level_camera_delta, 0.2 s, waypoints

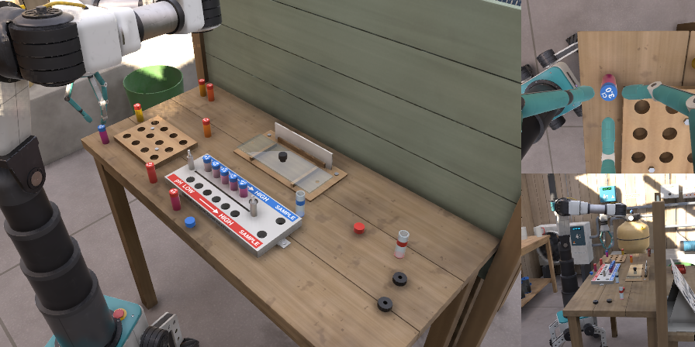R -497 723 1148, 0 100 -1, 98 0 22, 36, tips 0 -24 199, 21 12 199, -21 12 200. Base. Camera 814, -2 64 77, 100 4 0

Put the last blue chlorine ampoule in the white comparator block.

R500511501501500501500i499500500m501499499 B500500500
